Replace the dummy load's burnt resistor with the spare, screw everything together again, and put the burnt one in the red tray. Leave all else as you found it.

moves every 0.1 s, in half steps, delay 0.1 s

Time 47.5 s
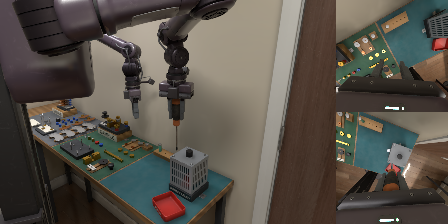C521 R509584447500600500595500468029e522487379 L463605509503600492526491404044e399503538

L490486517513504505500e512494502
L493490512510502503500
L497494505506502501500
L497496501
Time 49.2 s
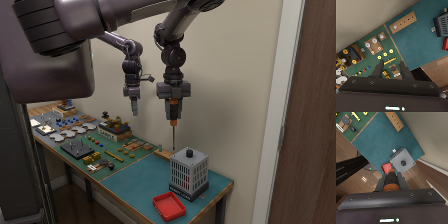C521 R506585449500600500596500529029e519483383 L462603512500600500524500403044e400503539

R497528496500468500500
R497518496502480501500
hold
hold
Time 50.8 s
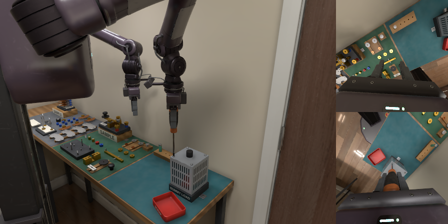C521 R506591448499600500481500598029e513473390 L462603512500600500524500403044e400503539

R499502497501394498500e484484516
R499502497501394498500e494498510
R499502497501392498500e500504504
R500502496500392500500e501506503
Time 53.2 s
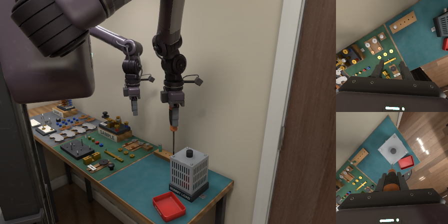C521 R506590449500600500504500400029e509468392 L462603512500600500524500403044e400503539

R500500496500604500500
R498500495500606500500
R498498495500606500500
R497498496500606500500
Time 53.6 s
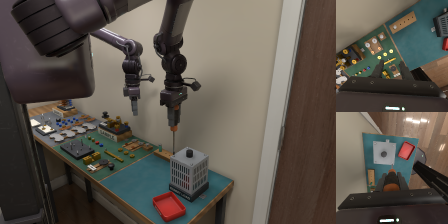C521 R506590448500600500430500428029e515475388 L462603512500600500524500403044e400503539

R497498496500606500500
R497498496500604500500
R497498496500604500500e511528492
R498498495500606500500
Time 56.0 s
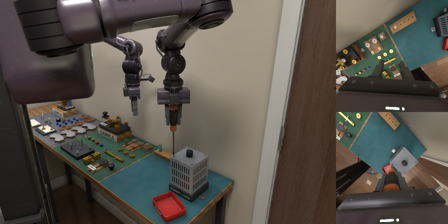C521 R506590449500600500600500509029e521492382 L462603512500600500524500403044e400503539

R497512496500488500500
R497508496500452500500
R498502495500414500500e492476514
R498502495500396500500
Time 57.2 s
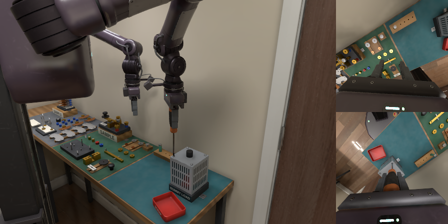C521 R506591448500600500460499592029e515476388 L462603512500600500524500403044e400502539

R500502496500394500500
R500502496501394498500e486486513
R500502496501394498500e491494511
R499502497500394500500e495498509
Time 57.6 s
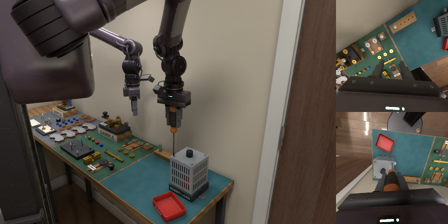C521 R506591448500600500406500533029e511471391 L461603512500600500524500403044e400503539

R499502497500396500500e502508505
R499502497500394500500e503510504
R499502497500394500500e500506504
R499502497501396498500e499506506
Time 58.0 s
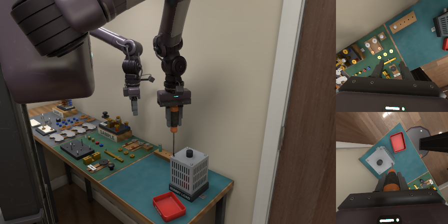C521 R506591448499600500411500454029e511471391 L462603512500600500524500403044e400503539

R498502499501394498500e499504506
R498502499500394500500e498504508
R498502499500394500500e499504506
R497502496500396500500
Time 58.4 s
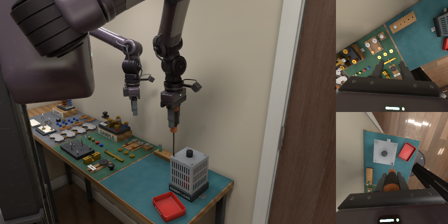C521 R506591449500600500472500404029e511471392 L462603512500600500524500403044e400503539

R497502496501402498500
R497494496501440498500
R497488496498486499500
R499488497500542500500
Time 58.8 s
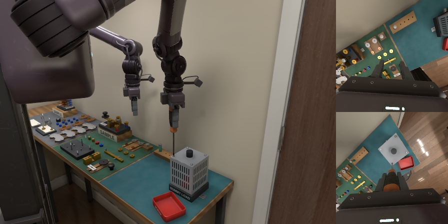C521 R506590449500600500527500404029e508467393 L462603512500600500524500403044e400503539

R501494498500586500500
R500498496500604500500
R500498496500606500500
R498498495500604500500
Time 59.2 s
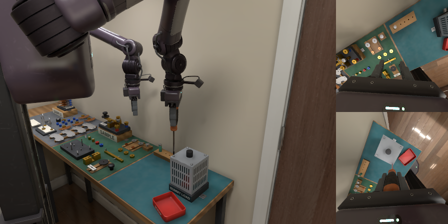C521 R506589449500600500465500407029e513473389 L462603512500600500524500403044e400503539

R497498496500606500500
R497498496501606498500
R497498496501606498500
R497500496500606500500
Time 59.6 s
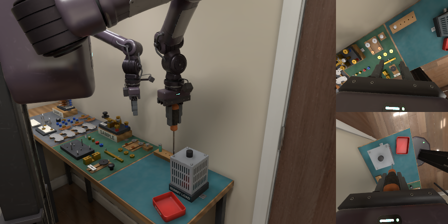C521 R506589448500600500408500462029e517480385 L462603512500600500524500403044e400503539

R497500496500606500500
R497498496500604500500e510526490
R496498495500604500500e506514494
R497498496500606500500
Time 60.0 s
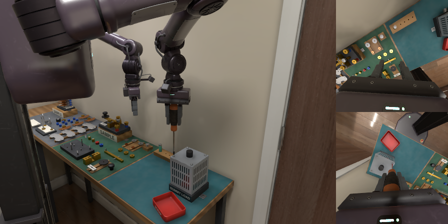C521 R506589448500600500409500541029e520486383 L462603512500600500524500403044e400503539

R497498498500606500500
R496500495500606500500
R497500496500606500500e502512501
R497498496500606500500e499500506
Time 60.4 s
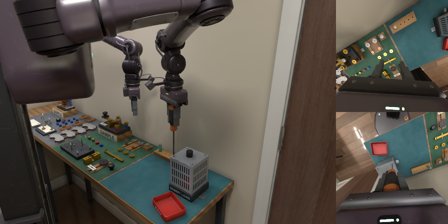C521 R506590448500600500468500595029e521491381 L462603512500600500524500403044e400503539

R497496498500606500500e498496503
R497498498500606500500e498502503
R498498499500606500500e499502506
R498498499500606500500e498504508
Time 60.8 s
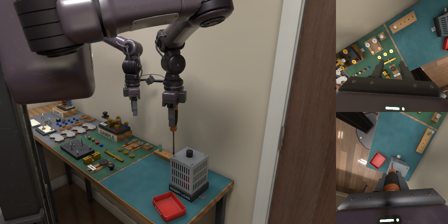C521 R505589448500600500547500588029e521491382 L462603512500600500524500403044e400502539

R498500499500606500500e498498503
R499500497500606500500e499500502
R499496497500598500500e499506506
R498498499500560500500
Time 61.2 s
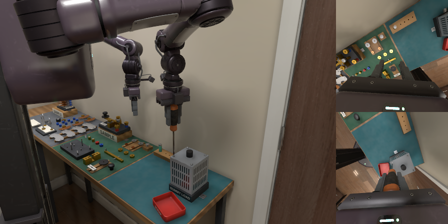C521 R506589449500600500596500527029e521492382 L462603512500600500524500403044e400503539

R499500497500520500500
hold
hold
R497506498500496500500
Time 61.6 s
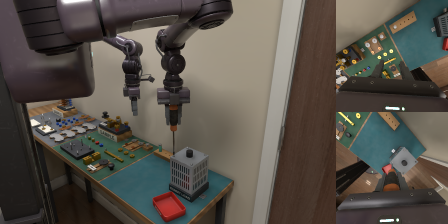C521 R506590449500600500600500509029e521492382 L462603512500600500524500403044e400502539

R497512498500486500500e498500508
R497508496502452501500e494488510
R498502495500414500500e492474510
R497502496501396498500
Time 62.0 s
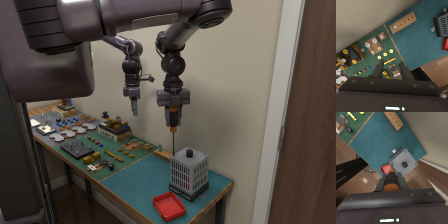C521 R506591449500600500594500535029e520489383 L462603512500600500524500403044e400503539

R498502495501394498500
R498502495500394500500e488468514
R498502495500394500500
R498502495500394500500
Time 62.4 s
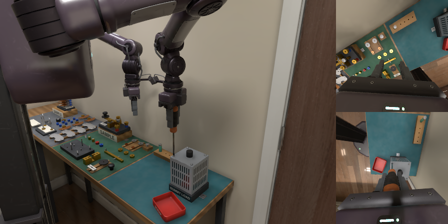C521 R506591448500600500539500592029e518482385 L462603512500600500524500403044e400503539

R498502495500394500500e483468518
R498502495501394498500
R497502496501394498500
R499502497498394499500
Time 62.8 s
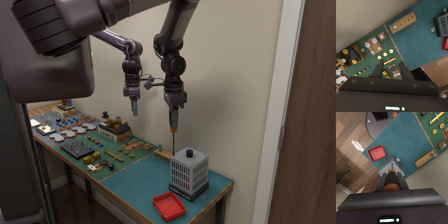C521 R506591448500600501460499591029e514475388 L462603512500600500524500403044e400502539

R499502497500394500500e475472525
R500502496500396500500e485484515
R499502497500396500500e492496510
R499502497500394500500e496500507
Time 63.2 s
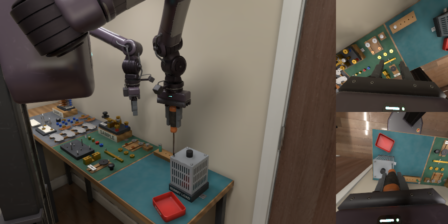C521 R506591448500600500406500534029e511471391 L462603512500600500524500403044e400503539

R499502497500394500500e501506503
R499502497500394500500e503508502
R499502497500394500500e501504503
R499502497500394500500e500504504
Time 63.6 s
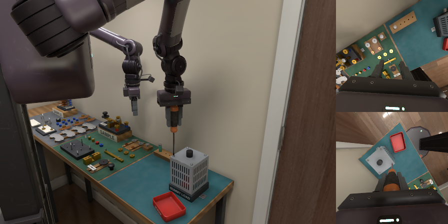C521 R506591448500600500411500454029e511471391 L462603512500600500524500403044e400503539

R499502497500394500500e500506504
R499502497500396500500e499504506
R498502499501396498500e499504506
R497502498501394498500
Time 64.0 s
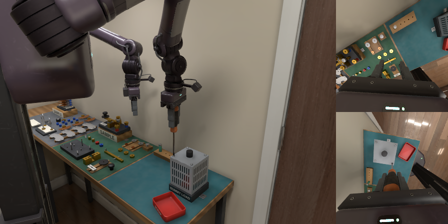C521 R506591449500600500472500404029e511471392 L462603512500600500524500403044e400503539

R497500498500402500500
R499494497500440500500
R499488497500486500500
R499488497500542500500
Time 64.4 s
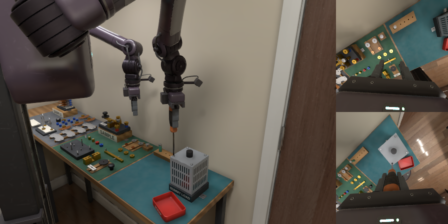C521 R506590449500600500528500404029e508467393 L462603512500600500524500403044e400503539

R500492496501586498500
R500498496501604498500
R500498496500606500500
R498498495500606500500
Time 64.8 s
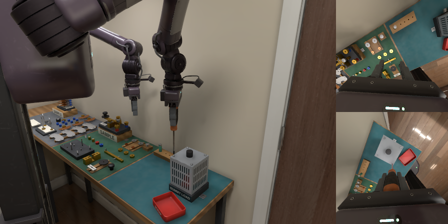C521 R506589449500600500464500407029e513473389 L462603512500600500524500403044e400503539

R497498496500604500500
R497498496502606501500
R497500496500606500500
R498500495500606500500
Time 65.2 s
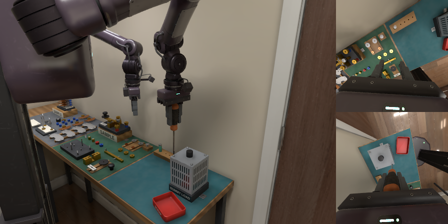C521 R506589448500600500408500462029e517480385 L462603512500600500524500403044e400503539

R497498496500606500500
R497498496500604500500e509524491
R496498495500604500500e504514497
R496498495500606500500
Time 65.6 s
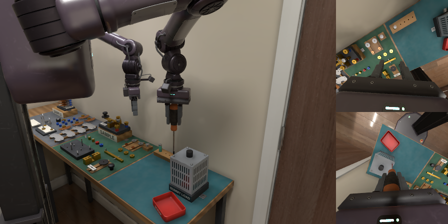C521 R506589448500600500409500541029e520486383 L462603512500600500524500403044e400503539

R497498498500606500500
R497500498500606500500
R497500496500606500500e504518497
R497498496500606500500e500502504
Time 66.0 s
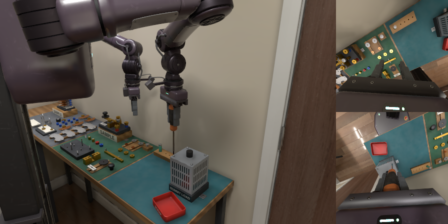C521 R506589448500600500468500595029e521492381 L462603512500600500524500403044e400503539

R497496498500606500500e498504508
R496498500500606500500e498500508
R497500498500606500500e497500505
R498498499500606500500e497498505
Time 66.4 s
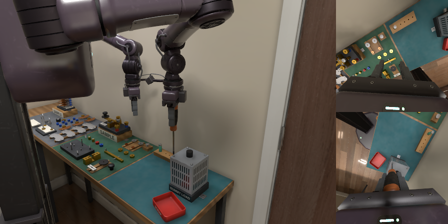C521 R505589448500600500547500588029e521491382 L462603512500600500524500403044e400503539

R498498499500606500500e499506506
R500498500500606500500e498502508
R499500497500598500500
R499498497500560500500
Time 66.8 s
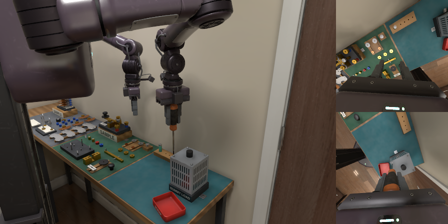C521 R506589449500600500596500527029e521493382 L462603512500600500524500403044e400503539

hold
hold
R497498496
hold
R499506497500498500500e500498504
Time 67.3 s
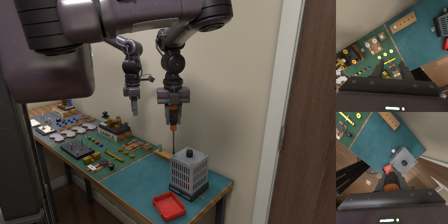C521 R505589449500600500599500510029e521494382 L462603512500600500524500403044e400502539

R499514497500488500500e499500506
R497510496500450500500e497488505
R497502496500414500500e494474506
R497502496501398498500
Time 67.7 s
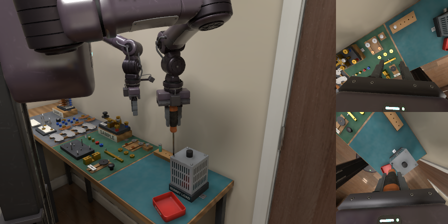C521 R506591449500600500593500536029e521490383 L462603512500600500524500403044e400503539

R496502495501394498500
R498502495500394500500
R498502495500394500500e488468514
R498502495500394500500
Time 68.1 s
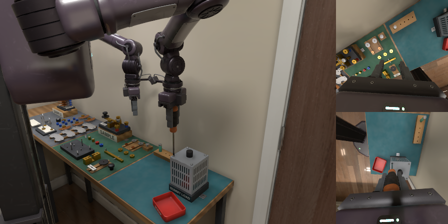C521 R506591448500600500539500592029e519484385 L462603512500600500524500403044e400503539

R498502495500394500500
R498502495500394500500e483468518
R498502495500394500500
R499502497500394500500
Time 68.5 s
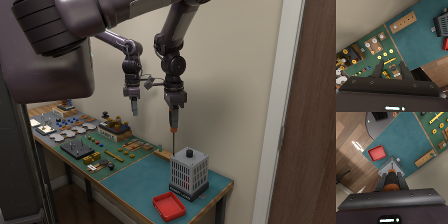C521 R506591448500600501460499592029e515476388 L462603512500600500524500403044e400502539

R499502497498394499500
R499502497501394498500e473470524
R500502496501394498500e485484515
R499502497501394498500e497500505
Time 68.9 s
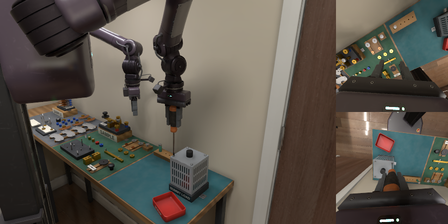C521 R506591448500600501406499533029e511471391 L462603512500600500524500403044e400503539

R499502497500396500500e496502507
R499502497500396500500e499504506
R499502497500394500500e502506505
R499502497501394498500e499506506
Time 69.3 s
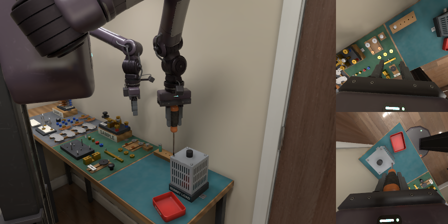C521 R506591448500600500411500455029e511471391 L462603512500600500524500403044e400502539

R499502497501394498500e499506506
R498502499501394498500e503510504
R498502499499396497500
R498502499500396500500
